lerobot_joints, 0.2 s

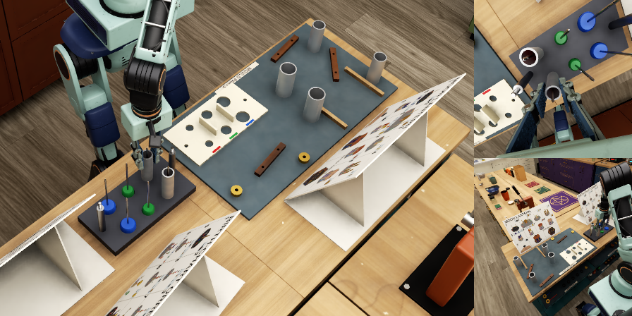R joints -3 34 -41 107 29 50 -45, 442 -226 99, 0 0 -100, -12 -99 0, 27. Torso joints 405. Base. Camera 1296 -801 1539, -41 42 -81, 62 78 9
{"j1.pos": -3.1, "j2.pos": 34.0, "j3.pos": -40.8, "j4.pos": 107.1, "j5.pos": 28.5, "j6.pos": 49.6, "j7.pos": -45.0, "grip.pos": 19, "t1.pos": 404.9, "forward.pos": 0.0, "left.pos": 0.0, "turn_left.pos": 0.0}

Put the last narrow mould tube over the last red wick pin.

{"j1.pos": -3.1, "j2.pos": 34.0, "j3.pos": -40.8, "j4.pos": 107.1, "j5.pos": 28.5, "j6.pos": 49.6, "j7.pos": -45.0, "grip.pos": 27, "t1.pos": 405.0, "forward.pos": -0.1, "left.pos": -0.1, "turn_left.pos": 0.0}
